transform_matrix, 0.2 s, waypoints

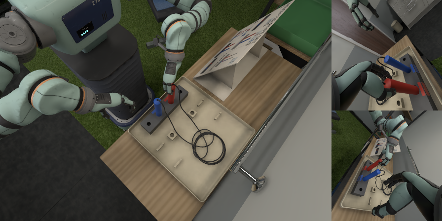R 438 -174 987, 12 -7 -99, 46 89 0, 60, tips 13 3 105, 20 76 106, 6 75 105. L 469 36 899, 13 7 -99, -45 90 0, 20, tips 12 -22 104, 20 -54 105, 5 -55 106. Base. Camera 669 -209 1469, -25 26 -93, 74 67 -1
right matrix: -0.878 0.463 0.123 0.438 0.458 0.887 -0.068 -0.174 -0.141 -0.003 -0.990 0.987; gripper: 0.060; thumb: 0.013 0.003 0.105; index: 0.020 0.076 0.106; middle: 0.006 0.075 0.105
left matrix: -0.885 -0.446 0.134 0.469 -0.441 0.895 0.067 0.036 -0.150 0.001 -0.989 0.899; gripper: 0.020; thumb: 0.012 -0.022 0.104; index: 0.020 -0.054 0.105; middle: 0.005 -0.055 0.106
base: 0.000 0.000 0.000

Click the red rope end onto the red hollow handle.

right matrix: -0.877 0.463 0.126 0.438 0.458 0.886 -0.069 -0.173 -0.143 -0.003 -0.990 0.986
left matrix: -0.891 -0.435 0.129 0.470 -0.431 0.901 0.057 0.036 -0.141 -0.005 -0.990 0.898; gripper: 0.005; thumb: 0.014 -0.038 0.100; index: 0.019 -0.046 0.103; middle: 0.005 -0.047 0.102
